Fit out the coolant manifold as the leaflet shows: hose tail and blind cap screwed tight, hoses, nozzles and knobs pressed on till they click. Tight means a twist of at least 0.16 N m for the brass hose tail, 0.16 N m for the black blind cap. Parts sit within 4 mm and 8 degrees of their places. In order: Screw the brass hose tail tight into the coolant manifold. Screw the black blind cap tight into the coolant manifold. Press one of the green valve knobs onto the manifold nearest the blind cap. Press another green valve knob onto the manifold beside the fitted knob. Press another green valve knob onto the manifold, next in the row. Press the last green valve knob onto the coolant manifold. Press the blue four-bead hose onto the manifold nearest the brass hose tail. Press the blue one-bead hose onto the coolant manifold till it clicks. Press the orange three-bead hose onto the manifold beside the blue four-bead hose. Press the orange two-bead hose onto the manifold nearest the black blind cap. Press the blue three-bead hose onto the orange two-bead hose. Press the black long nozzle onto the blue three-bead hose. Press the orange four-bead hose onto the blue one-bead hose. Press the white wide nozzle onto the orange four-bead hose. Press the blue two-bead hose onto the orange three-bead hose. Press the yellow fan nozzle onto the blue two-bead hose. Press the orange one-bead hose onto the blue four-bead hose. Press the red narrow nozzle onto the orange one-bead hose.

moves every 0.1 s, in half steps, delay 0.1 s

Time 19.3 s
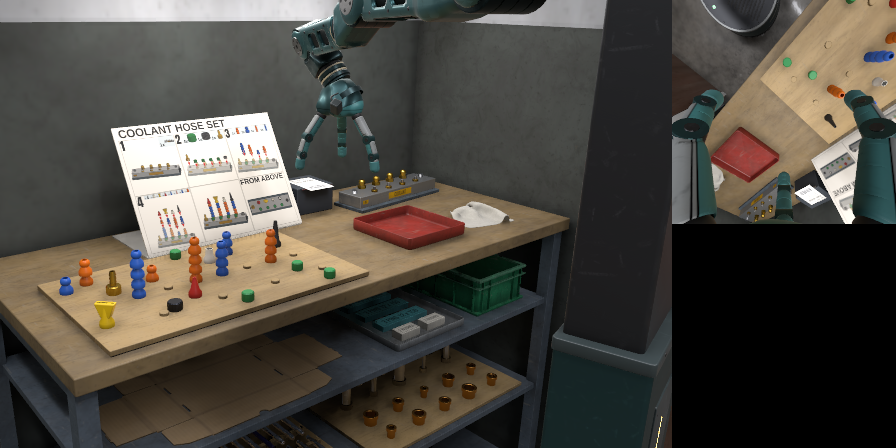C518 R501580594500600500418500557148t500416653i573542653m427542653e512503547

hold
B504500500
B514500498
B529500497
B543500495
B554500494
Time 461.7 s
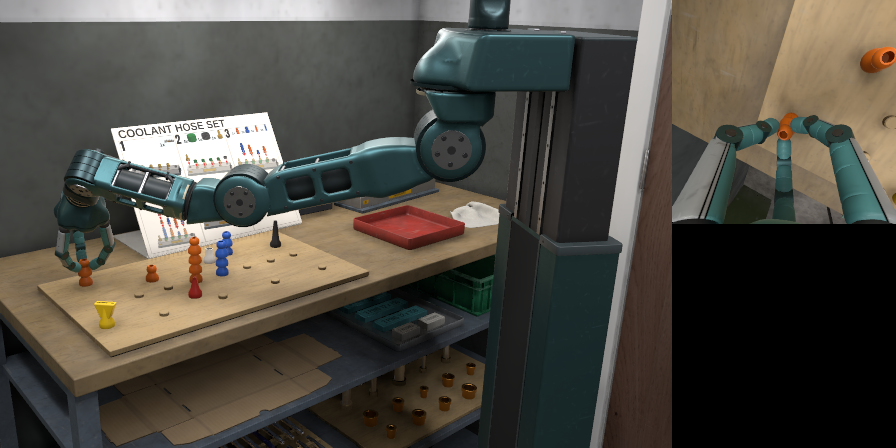C518 R380625562486596525548528417017t500485653i515509653m485509653e462581528

Rt500516491i480489487m520489487
Rt500525484i469482476m530483476
Rt500527482i467481473m532481473
hold
R502494500t500525484
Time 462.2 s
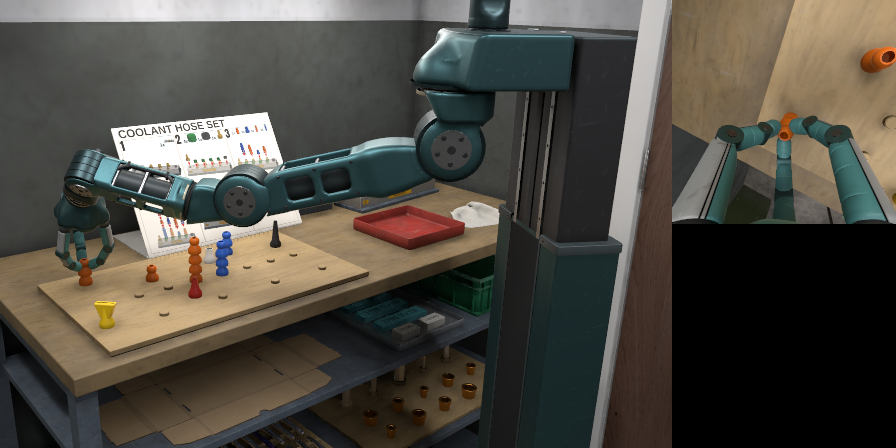C518 R380625562486596525548528417013t500487651i514508652m487507652e462581528

R500482500
R500474500
R500472500
R502482500
R500490500
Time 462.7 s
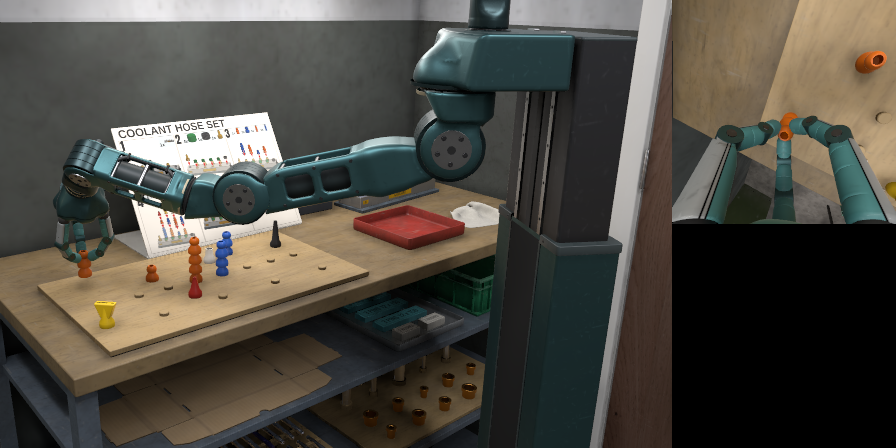C518 R380620562485596524548529417012t500487651i514508652m487507652e462580528

hold
hold
hold
R508478484498498500500
R517454466498496500500
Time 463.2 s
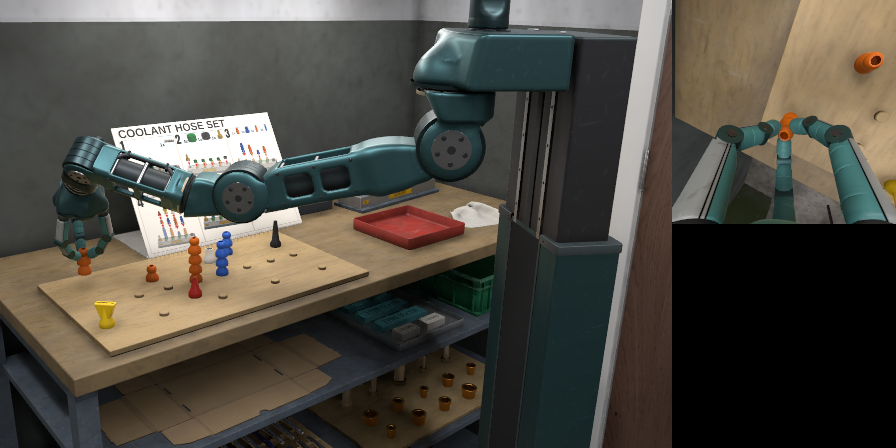C518 R380619562486596524548528417012t500487651i514508652m487507652e462580528

R525432447500494498500
R529422437500494498500
R531418431500494498500
R532422427500492498500
R536432421498488498500
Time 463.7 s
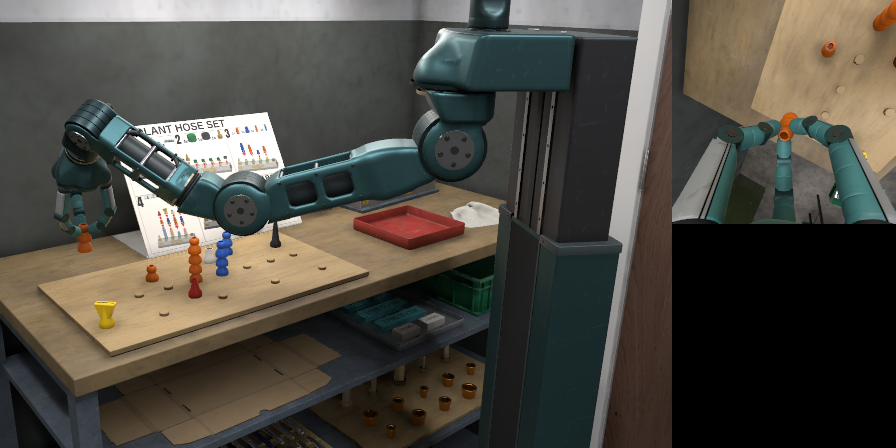C518 R387601547485596523552528419012t500487651i514508652m487507652e462583521

R542448413498484496500
R546468405498480496500
R546484399498476496500m532483473
R546494397496476496500m533483473
R546498399496476496500m533483473
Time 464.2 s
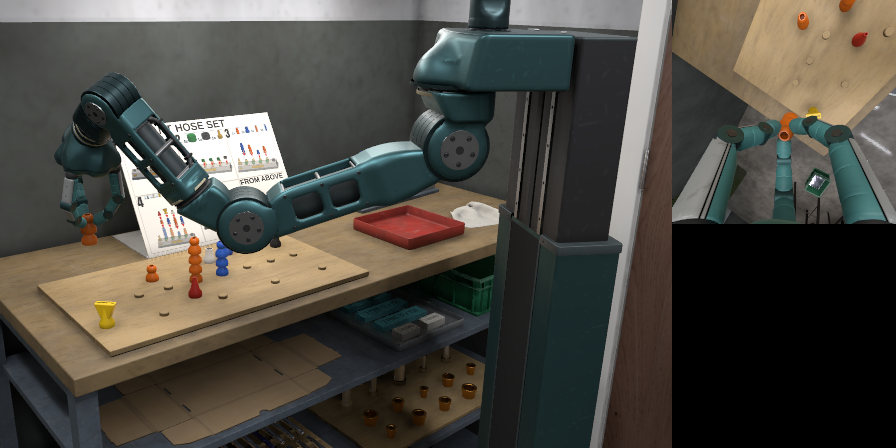C518 R398591523483597519566526429012t500487651i514508652m487507652e464586509

R544500405496474496500m532483474
R540506413498476496500m533483474
R533512431498484496500m533483474
R523518451m533483473
R511514476m533483473
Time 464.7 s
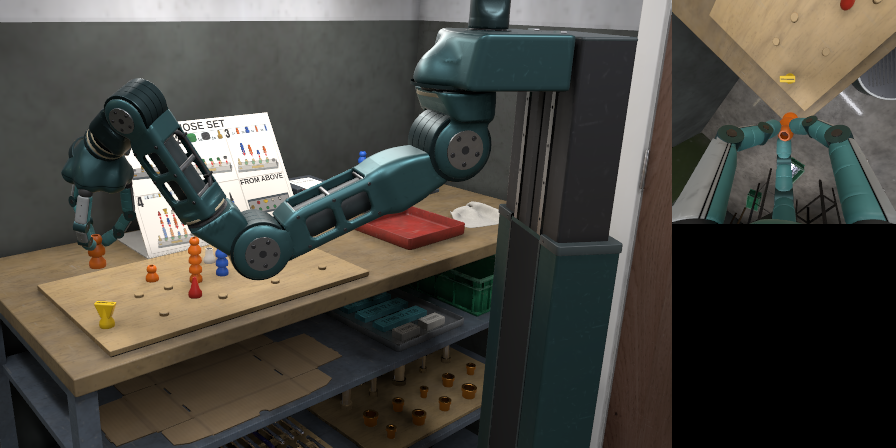C518 R408592501482597513578522442012t500487651i514508652m487507652e470592497

Rm533483473
Rm533483473
R500500500m533483473
Rm533483473
Rm533483473 B494500498
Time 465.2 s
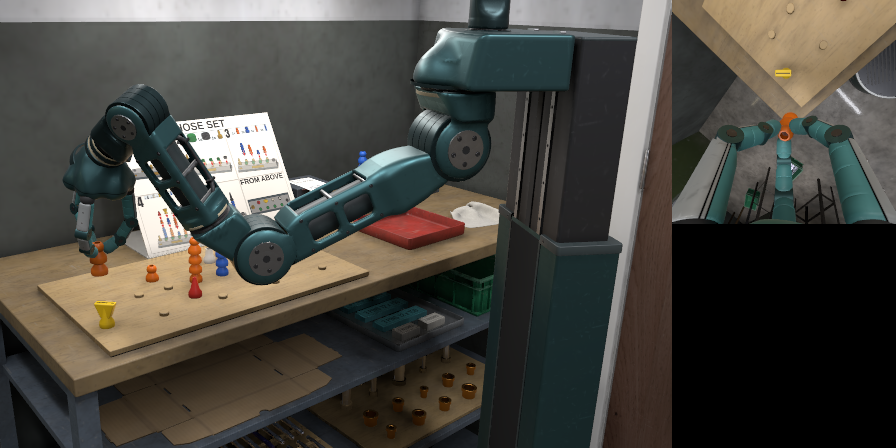C518 R409594499482598513578522442012t500487651i514508652m487507652e471593495

Rm533483473 B485500496
Rm533483473 B473500493
Rm533483473 B463500490
Ri467482473m533483473 B453501486
Rt500524485i467482473m533484473 B445501484
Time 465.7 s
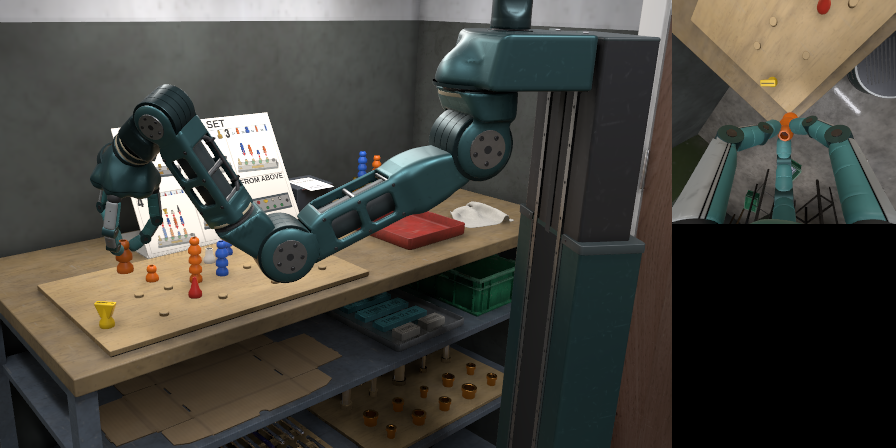C518 R420594504483598513577522440012t500487651i514508652m487507652e480593499

Ri467482473m533484473 B438501483
R502498500i467482474m533484473 B433501483
Ri467482474m533484473 B430501481
Ri467482474m533484473 B429501481
Ri467482473m533484473 B430501480
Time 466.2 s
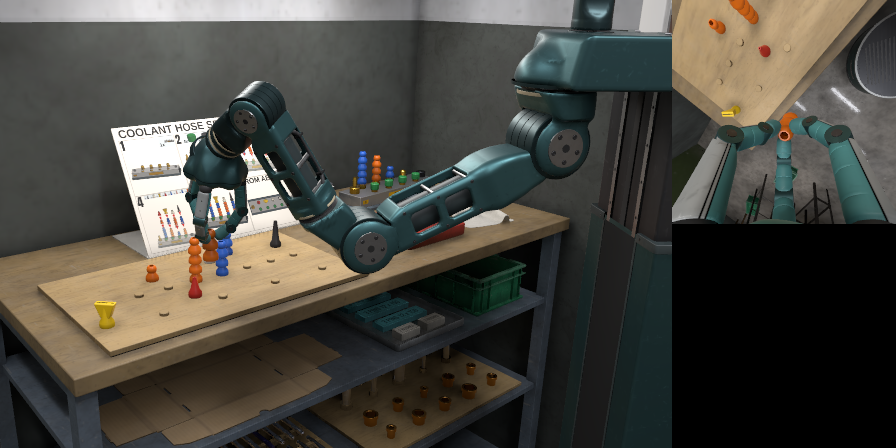C518 R452594518484598514573522435012t500487651i514508652m487507652e510593508

Ri467482473m533484473 B433501481
Ri467482473m533484473 B438501482
Ri467482473m533484473 B444501485
Ri467482473m533484473 B452501487
Ri467482473m533484473 B461501490
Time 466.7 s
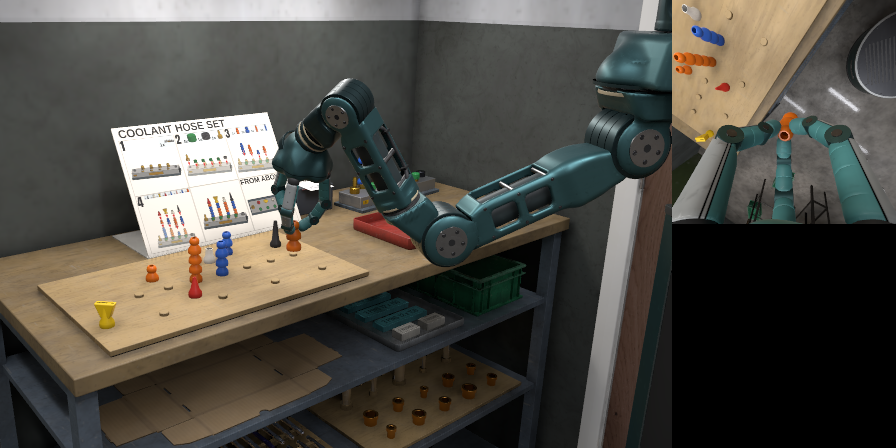C518 R484593530484598515569522431012t500487651i514508652m487507652e542593516

Ri467482473m533484473 B472500493
Ri467482473m533484473 B483500497
Ri467482473m534484473 B494500497
Ri467482473m534484473 B499500492
Ri467482473m534484473 B501500482
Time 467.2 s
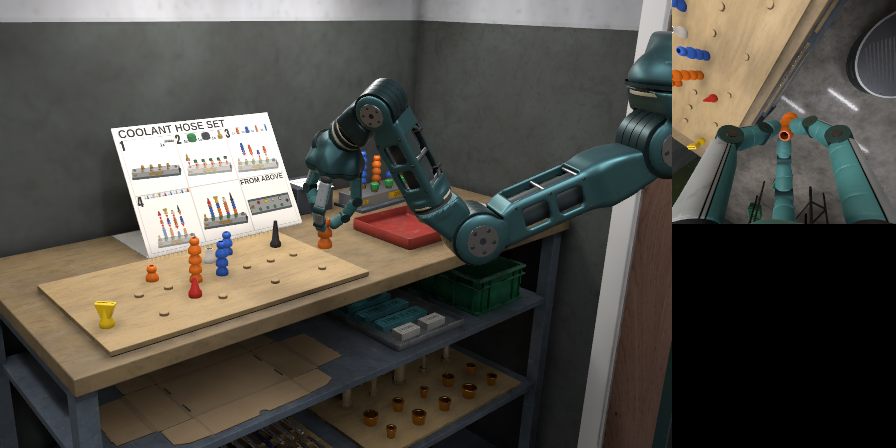C518 R495593533485598516567522429012t500487651i514508652m487507652e555593519

Ri467482473m534484473 B500500470
R503498503i467482473m534484473 B500500458
Ri467482473m534484473 B500500448
R501500504i467482473m534484473 B500500440
Ri467482473m534484473 B500500433
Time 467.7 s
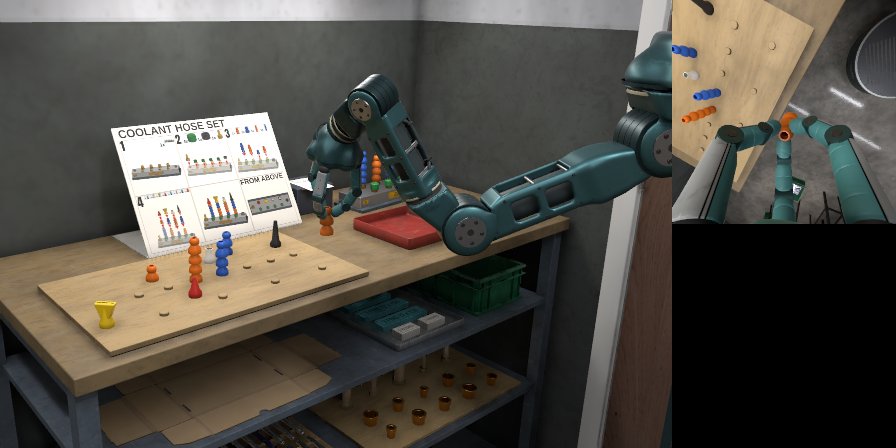C518 R496594555487598518557522421012t500487651i514508652m487507652e554593530

Ri467482473m534484473 B500500426
R501498502i467482473m534484473 B500500421
Ri467482473m534485473 B500500418
Ri467482473m534485473 B500500417
Ri467482473m534485472 B500500417
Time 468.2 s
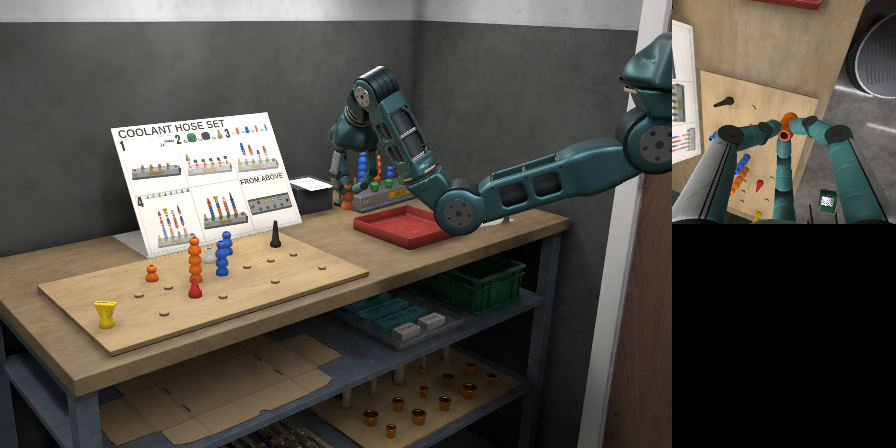C518 R508594597493598521533522408012t500487651i514508652m487507652e557593556

Ri467482473m534485472 B500500419
Ri467482473m534485472 B500500423
Ri467482473m534485473 B500500428
Ri467482473m534485473 B500500435
Ri467482473m534485473 B500500444
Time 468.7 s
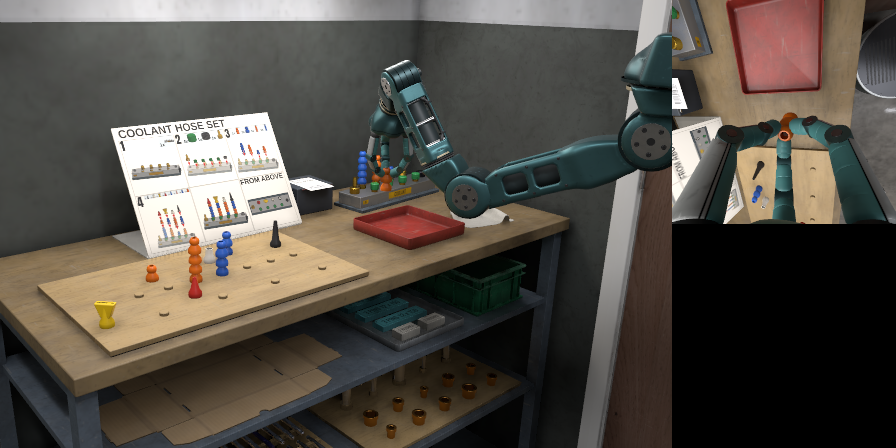C518 R531594634498598522507522403012t500487651i514508652m487507652e567593582

Ri466482473m534485473 B500500453
R500500497i466482473m534485473 B500500463
Ri466482473m534485473 B500500474
Rt501523486i466482473m534485473 B500500487
R497500498t501523486i466482473m534485473 B503500493
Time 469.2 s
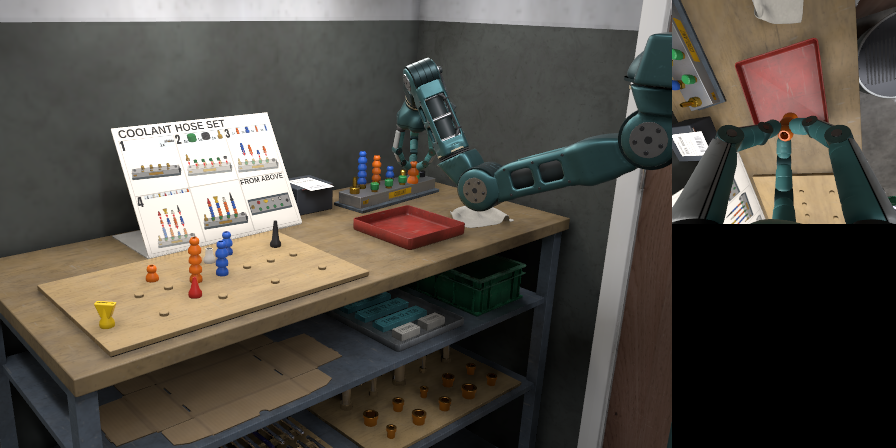C518 R547594650501598522493522403012t500487651i514508652m487507652e576593594

Rt501523486i466482473m534485473 B510500487
Rt501523486i466482473m534485473 B520500472
Rt501523486i466482473m534485473 B530499456
R500504509t501523486i466482473m534485473 B540498443
R503504508t501523486i466482473m534485473 B547497433
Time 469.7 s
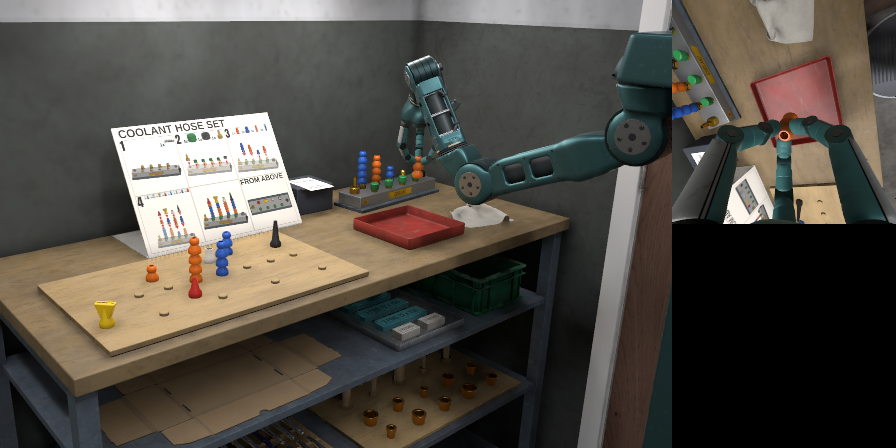C518 R552593665504597522484522404012t500487651i514508652m487507652e576593605

Rt501523486i466482473m534485473 B551497427
Rt501523486i466482473m534485473 B553497424
Rt501523486i466482473m534485473 B554496424
Rt501523486i466482473m534485473 B551497426
Rt501523486i466482473m534485473 B546497434
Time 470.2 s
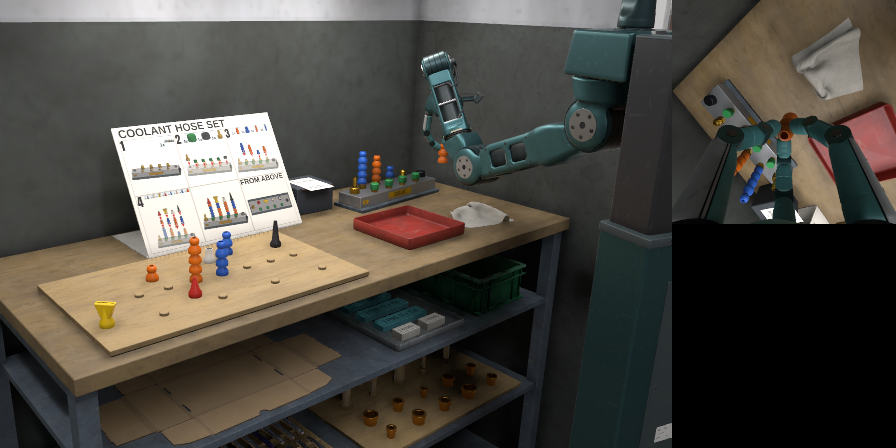C518 R575594709509598520459522411012t500487651i514508652m487507652e583593644

Rt501523486i466482472m534485473 B539498445
Rt501523486i466482472m534485473 B531499457
Rt501523486i466482472m534485473 B520499472
R498496494502500500500t501523486i466482472m534485472 B509500486
R496496494t501523486i466482472m534485472
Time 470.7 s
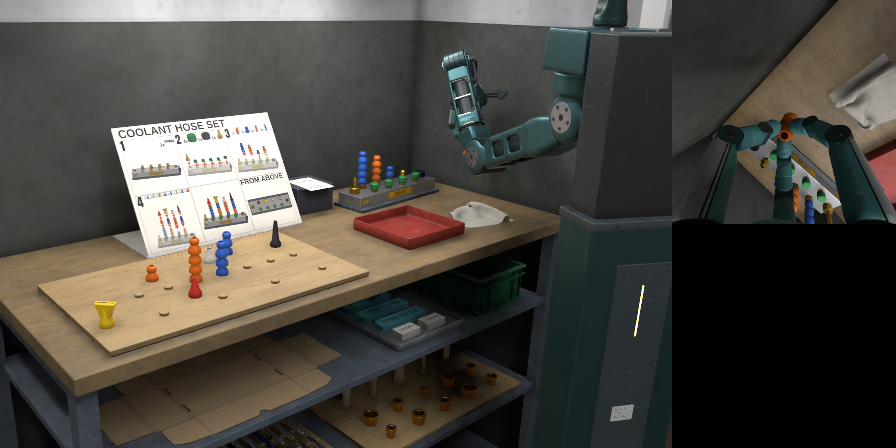C518 R595594733512598518445522419012t500487651i514508652m487507652e594593669

Rt501523486i466482472m534485473
Rt501523486i466482472m534485473
Rt501523486i466482472m534485473
Rt501523486i466482472m534485472
Rt501523486i466482472m534485472
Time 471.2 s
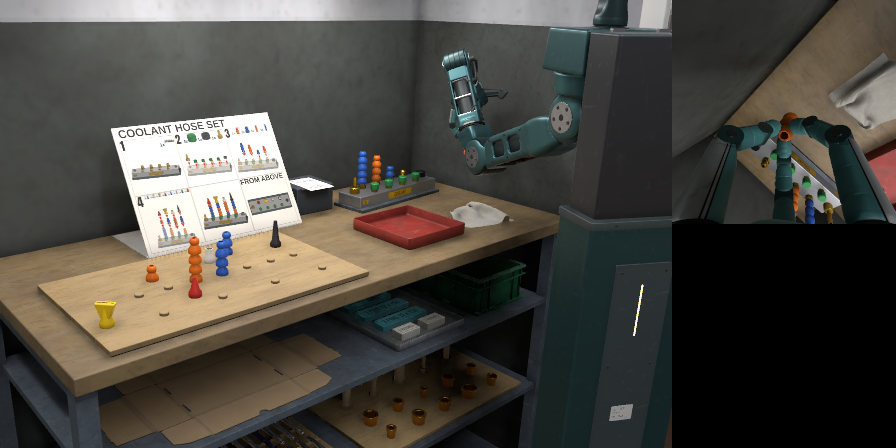C518 R594594732512598519445522419012t500487651i514508652m487507652e594593670

Rt501523486i466482471m534485472
Rt501523486i466482471m534485472
Rt501523486i466482471m534485472
Rt501523486i466482472m534485472
R490502506500496500500t501523486i466482472m535485472
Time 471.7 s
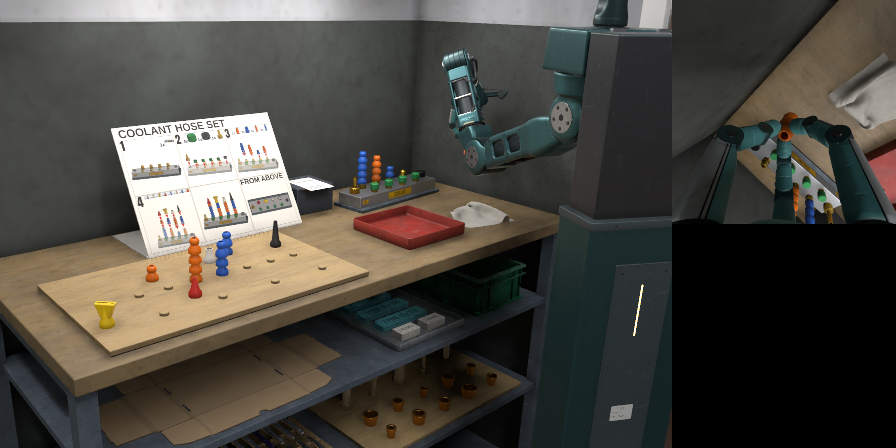C518 R594594732512598519445522419012t500487651i514508651m487507652e594593670

R468504517500490500500i466482472m535485473
R441508530500482500500i466482472m535485473
R421512540500474500500i466482472m535486473
R411512548500470500500t501522486i466482471m535486472
R407514550502468500500t501522486i465482471m535486472
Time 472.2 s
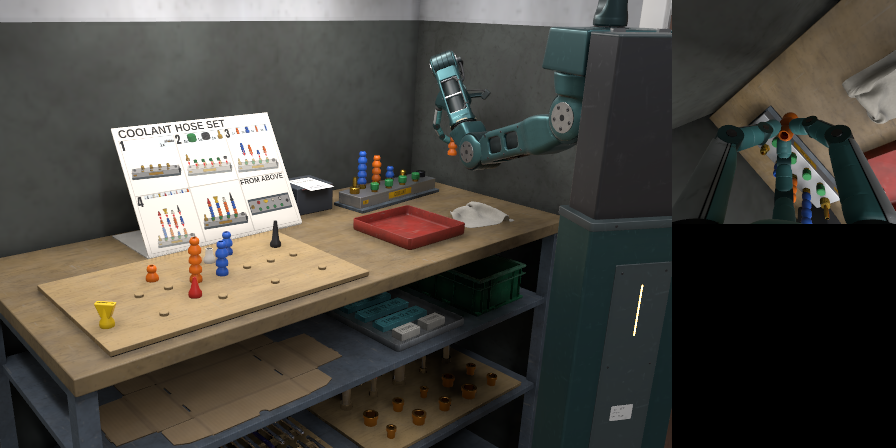C518 R582596739510598519458522412012t500487651i514508651m487507652e590590670

R407512550502468500500t501522487i465482472m535486473
R407514550502468502500t501523486i466482472m535486472
R413514548502470502500t501523486i466482472m535486472
R423520542502472502500t501522487i466482472m535486473
R443526533502478502500t501522487i466482472m535486473
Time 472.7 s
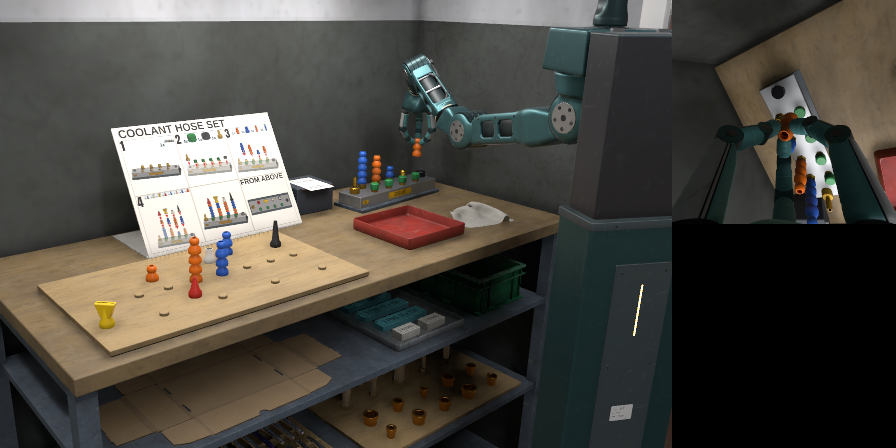C518 R558600751504598521483522404012t500487651i514508651m487507652e583578671

R465536519502488502500t501522487i465482472m535486473
R484534510t501522486i465482471m535486472
R494522504502498500500t501522487i466482472m535486473
Rt501522487i466482472m535486472
Rt501522487i466482472m535486473
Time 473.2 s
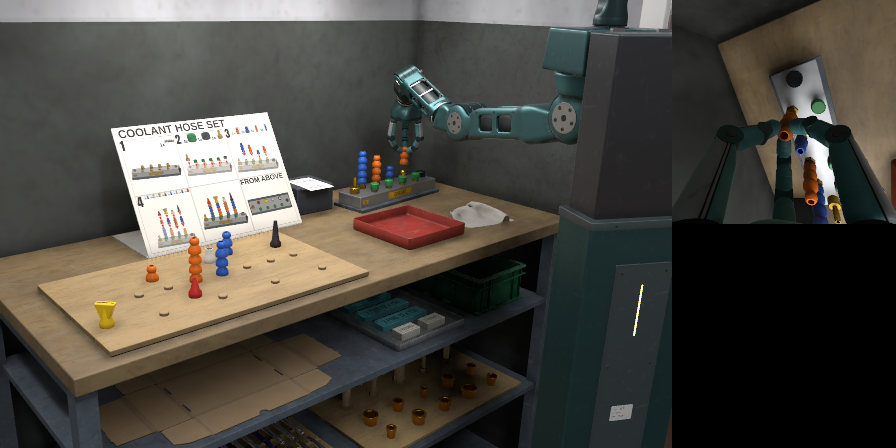C518 R552607755503598522491522403012t500487651i514508651m487507652e581573671

Rt501522487i465482472m535486473
Rt501522487i465482472m535486473
Rt501522487i466482472m535486473
Rt501522487i466482472m535486472
Rt501522487i466482472m535486472
R500506500502500502500t501522487i465482472m535486473
R498522502504500502500t501522487i465482472m535486473
R498534502504500502500t501522487i466482472m535486472
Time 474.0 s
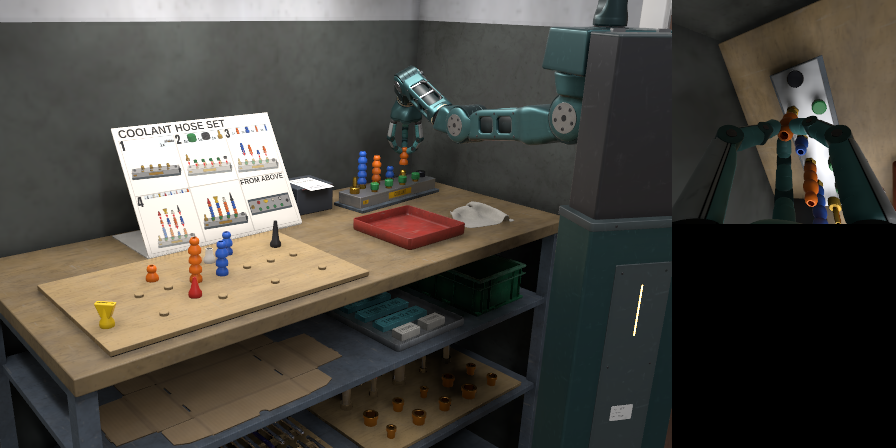C518 R551607755502597523491523403012t500487651i514508651m487507652e581574670

R498532500502500502500t501522487i466482472m535486472
R500524500t501522487i466482472m535486472
R500520502t501522487i465482472m535486472
R500516502t501522487i466483473m535486472
Rt501522487i467483473m535486472
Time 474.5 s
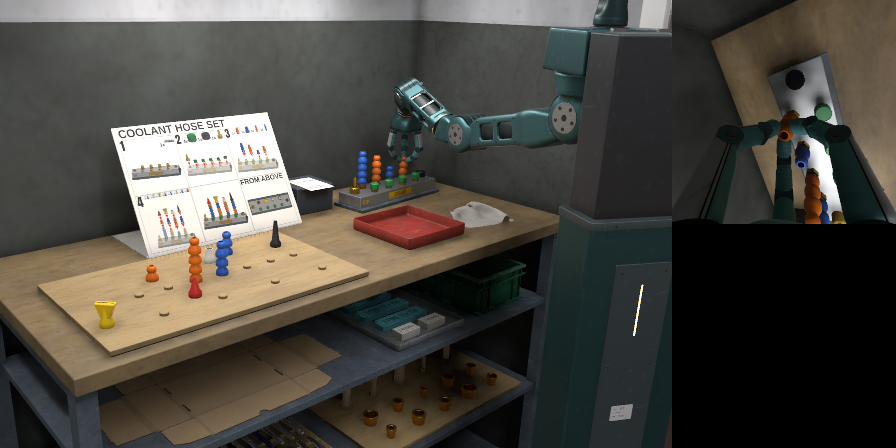C518 R551614755501597524490524404013t500487651i514508651m487507652e582579669

Rt501522487i467483473m535486472
Rt501522487i467483473m535486472
Rt501522487i467483473m535486472
Rt501513494i480490488m521491487
Rt500501499i498499499m502499499
Rt500499500i501500500m499500500
Rt500498500i501501500m499501500
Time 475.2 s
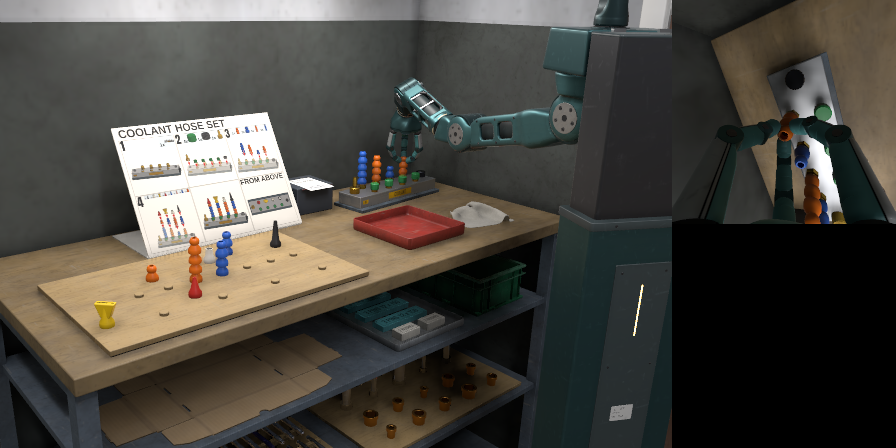C518 R551614755501597525491525404014t500486652i514508652m487508652e582579669

Rt500498500i501501500m499501500
R500506500t500498500i502501500m498501500
Rt500491500i507504500m493504500
Rt500489500i511506500m489506500
Ri509505500m491505500
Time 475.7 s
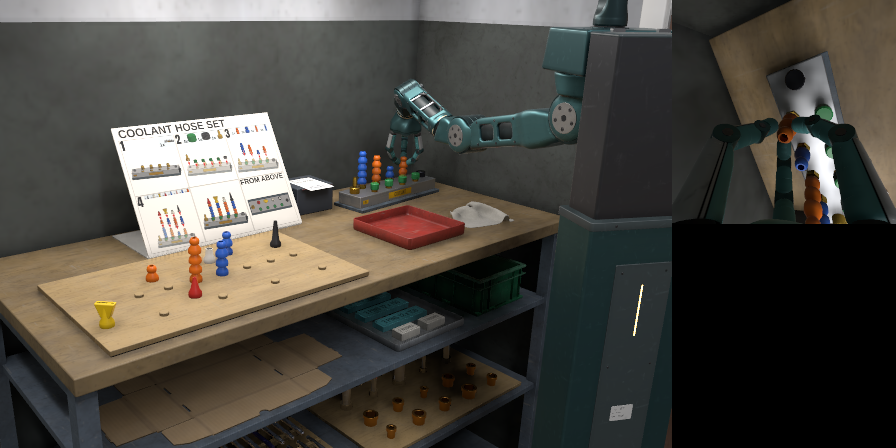C518 R551615756501597524490524403022t500482652i518510652m483510652e582580669

Ri503502500m496502500
Ri500500501
hold
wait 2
R498470498t500499501
R496442492500498500500
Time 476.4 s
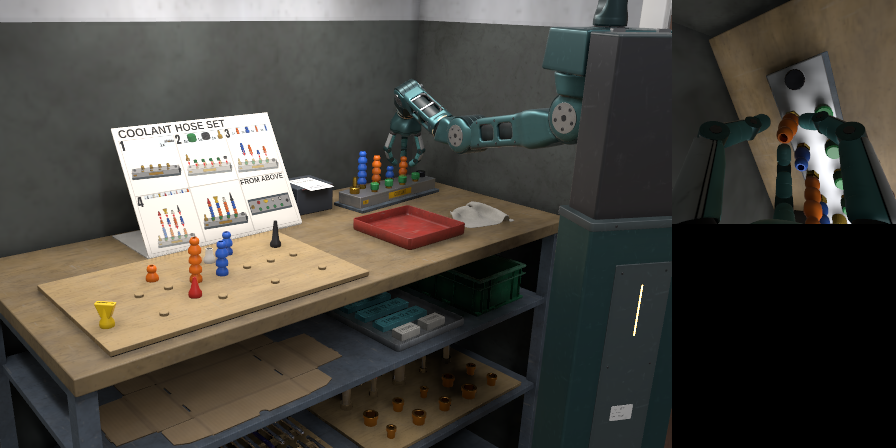C518 R551615756501597524490524403039t500473652i525514653m476514652e582580669

R489432480502484502500
R481444465502470502500
R469454447500464500500
R460458431500466500500
R450472415500468502500
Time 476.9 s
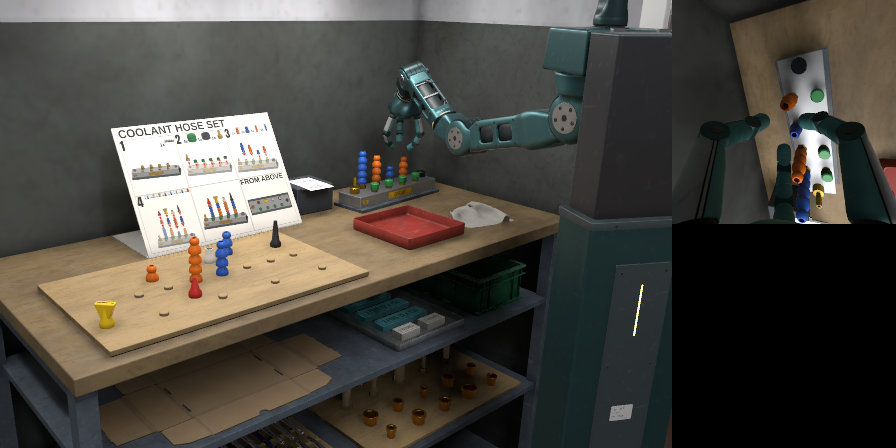C518 R547601749495597525507526404040t500472653i525514653m476514652e581582668

R446486407500470502500
R442496402500472500500
R441500400500476500500
R441502398500480500500
R441500400500482500500
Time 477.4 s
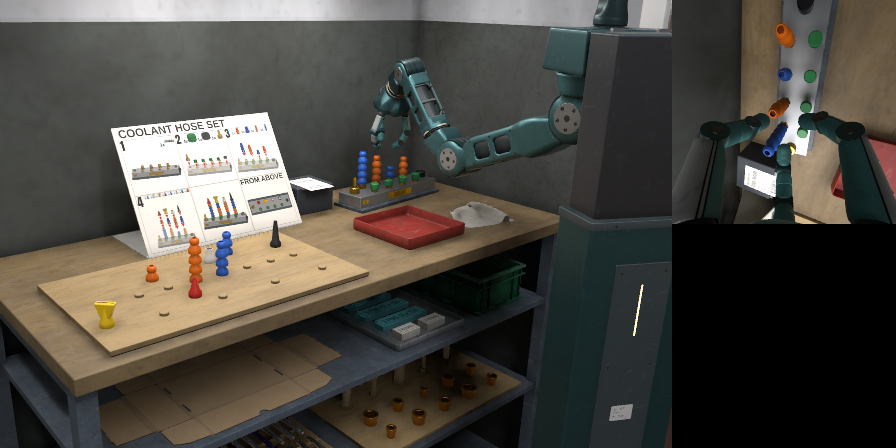C518 R533597725488596525531527409040t500472653i525514653m476514652e575593659

R441500400500482500500
R441500398500480500500
R441502398500480500500
R441500400500482500500
R441500400500482500500
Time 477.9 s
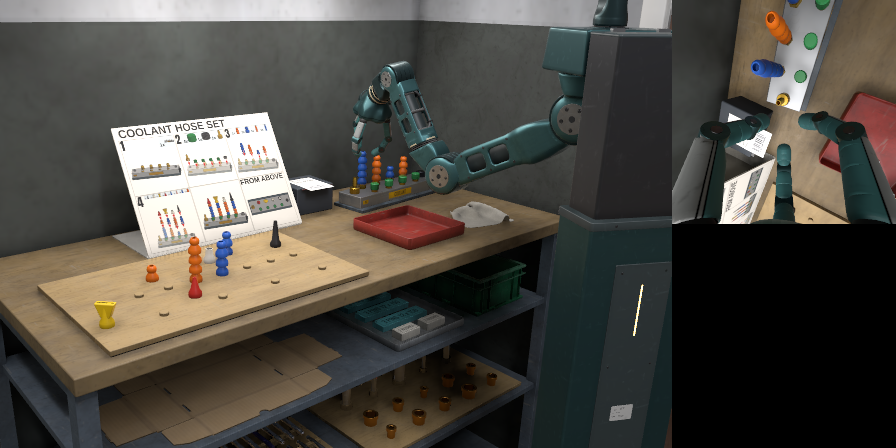C518 R518597699484596524546529416040t500472653i525514653m476514652e566600645

R443500400500480500500
R443500400500480500500
R441500400500478502500
R441500400500478502500
R441500400500478500500
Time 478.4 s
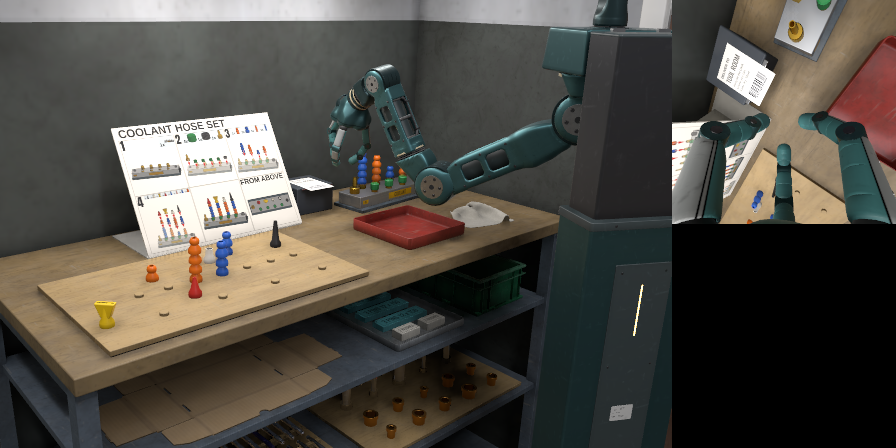C518 R502597673479595521560530426040t500472653i525514653m476514652e558602631

R442500402500478500500
R441500400500478500500
R441500400502480502500
R441498400502480502500
R443500400502480502500
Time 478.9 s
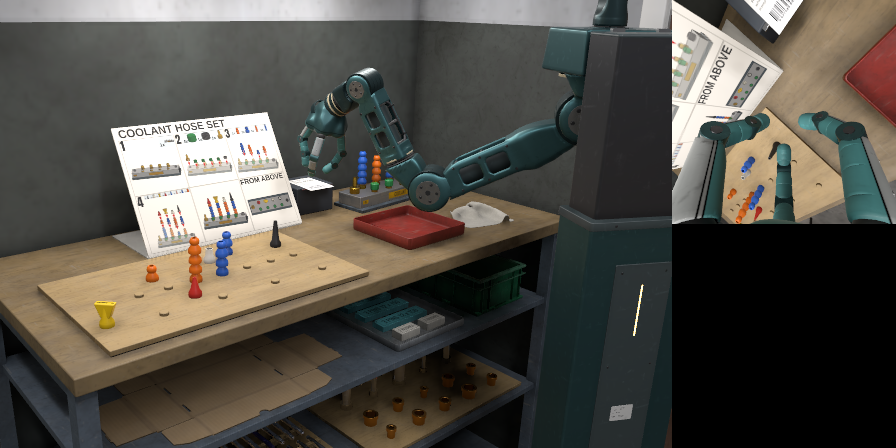C518 R487597647475595518573530439040t500472653i525514653m476514652e552600616

R443500400500480500500
R443500400500480500500
R441498400500480502500
R443500400502480502500
R443500400502478502500
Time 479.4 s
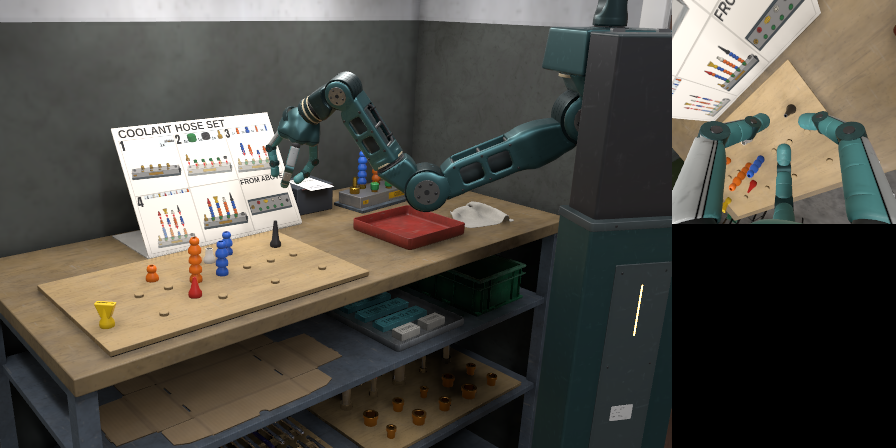C518 R471597621472595514583531453040t500472653i525514653m476514652e547596602

R443500400500478502500
R442502402500478502500
R444512407500480502500
R446526413500482502500
R450544419
